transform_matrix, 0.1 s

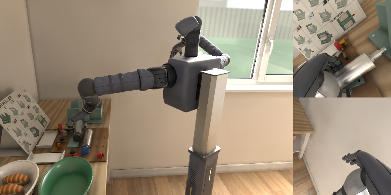R 455 -336 418, 0 0 -100, 100 0 0, 96, tips 15 -12 123, 21 106 124, 4 106 125, -13 107 122, -28 104 102. L 507 456 35, 0 0 -100, -49 -87 0, 53, tips 15 -13 124, 21 -81 125, 4 -80 125, -13 -81 121, -28 -83 109. Base. Camera -731 971 731, 71 -61 -34, -64 -77 4
right matrix: 0.000 1.000 0.000 0.455 1.000 0.000 -0.001 -0.336 -0.001 0.000 -1.000 0.418; gripper: 0.096; thumb: 0.015 -0.012 0.123; index: 0.021 0.106 0.124; middle: 0.004 0.106 0.125; ring: -0.013 0.107 0.122; little: -0.028 0.104 0.102
left matrix: 0.873 -0.488 0.003 0.507 -0.488 -0.873 -0.001 0.456 0.003 0.000 -1.000 0.035; gripper: 0.053; thumb: 0.015 -0.013 0.124; index: 0.021 -0.081 0.125; middle: 0.004 -0.080 0.125; ring: -0.013 -0.081 0.121; little: -0.028 -0.083 0.109
base: 0.000 0.000 0.000

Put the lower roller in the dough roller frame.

right matrix: 0.001 1.000 0.000 0.456 1.000 -0.001 0.000 -0.336 0.000 0.000 -1.000 0.418
left matrix: 0.874 -0.487 0.001 0.508 -0.487 -0.874 0.000 0.456 0.001 -0.001 -1.000 0.035; gripper: 0.051; thumb: 0.015 -0.015 0.124; index: 0.021 -0.079 0.125; middle: 0.004 -0.078 0.125; ring: -0.013 -0.079 0.121; little: -0.028 -0.081 0.109
